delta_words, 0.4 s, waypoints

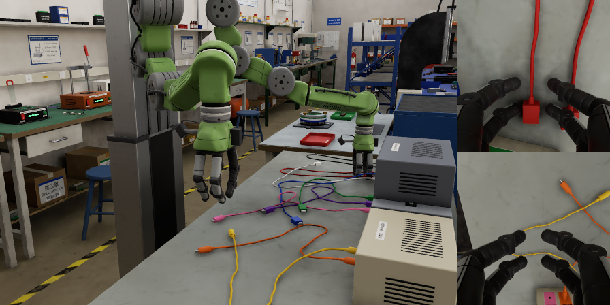R -28 296 817, 0 100 0, 41 0 91, 18, tips 18 -17 147, 18 17 147, -18 17 147, -18 -17 147. L 473 472 1476, 0 100 0, 13 0 99, 31, tips 18 23 147, 18 -23 146, -18 -23 146, -18 23 146. Base. Camera 487, 0 25 97, 100 2 0

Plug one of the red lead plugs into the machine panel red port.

R right 0 close 1t500499500i500501500m500500500r500500500 L left 1 down 3 near 1 tipaway 0 close 10t500495500i500505500m500504500r500495500
